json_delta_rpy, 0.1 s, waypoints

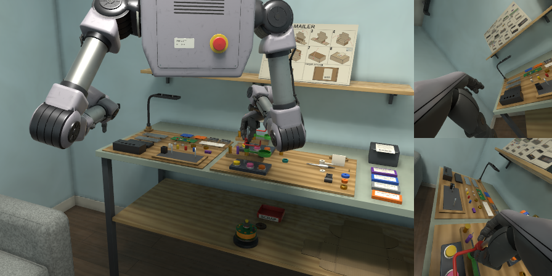R 404 -261 922, -5 9 -99, 94 33 -2, 17, tips 15 30 124, 22 61 125, 5 62 125, -12 43 56, -28 40 51. L 339 310 1030, 50 0 -86, -86 0 -50, 96, tips 15 12 123, 26 -105 124, 5 -106 125, -16 -106 122, -40 -102 103. Base. Camera -1011 89 1377, 95 -12 -30, -12 -99 2

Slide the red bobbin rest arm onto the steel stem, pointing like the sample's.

{"right": {"position": {"x": 0.0, "y": 0.0, "z": -1.5}, "grip": 0.03, "thumb": {"thumb_x": 0.5, "thumb_y": 3.0, "thumb_z": -1.0}, "index": {"index_x": 0.0, "index_y": -2.0, "index_z": -0.5}, "middle": {"middle_x": 0.0, "middle_y": -2.0, "middle_z": -0.5}, "ring": {"ring_x": 0.2, "ring_y": 0.1, "ring_z": 0.0}, "little": {"little_x": 0.2, "little_y": 0.1, "little_z": -0.1}}, "left": {"position": {"x": 0.3, "y": 0.3, "z": 0.5}, "rotation": {"roll": 0.4, "pitch": -0.1, "yaw": -0.2}, "thumb": {"thumb_x": -0.1, "thumb_y": -0.1, "thumb_z": 0.0}, "middle": {"middle_x": 0.0, "middle_y": 0.1, "middle_z": 0.0}, "little": {"little_x": 0.0, "little_y": 0.1, "little_z": 0.0}}, "base": {"forward": 0.2, "left": 0.1, "turn_left": 0.0}}
